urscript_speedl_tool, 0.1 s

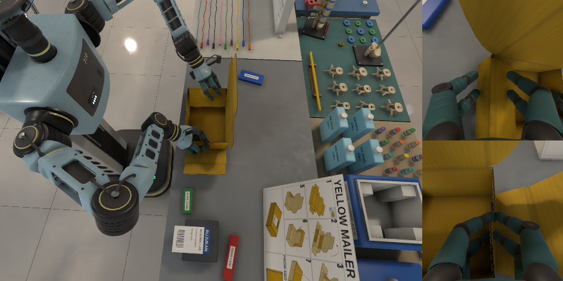R -36 789 321, 69 72 -2, -3 1 -100, 0, tips 19 -3 129, 19 11 130, -19 6 128, -19 -8 128. L 10 762 552, 49 78 -39, -2 -44 -90, 46, tips 19 31 131, 19 -31 131, -19 -31 131, -19 34 131. Base. Camera 825, -1 92 40, 100 1 0

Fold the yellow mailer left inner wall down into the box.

speedl(in_tool([0.000, 0.000, 0.000, 0.00, 0.00, 0.00]), a=5) # right
rq_move(255) # right
set_thumb([0.000, 0.000, 0.000]) # right
set_index([0.000, 0.000, 0.000]) # right
set_middle([0.000, 0.000, 0.000]) # right
set_ring([0.000, 0.000, 0.000]) # right
speedl(in_tool([-0.009, 0.001, 0.018, 0.23, 0.00, 0.11]), a=5) # left
rq_move(150) # left
set_thumb([0.000, 0.000, 0.000]) # left
set_index([0.000, 0.000, 0.000]) # left
set_middle([0.000, 0.000, 0.000]) # left
set_ring([0.000, 0.000, 0.000]) # left
set_base([0.000, 0.000, 0.00])
